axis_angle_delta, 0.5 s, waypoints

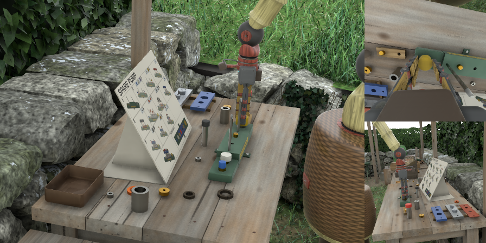R 376 -210 75, 1 0 -100, 13 99 0, 40. Base. Camera 750 1636 804, -9 -92 -38, -100 8 5

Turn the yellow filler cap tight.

position: -0.1 0.2 0.0; rotation: 0.06 0.06 -1.00 0.9; gripper: 5.1
base: 0.0 0.0 0.0
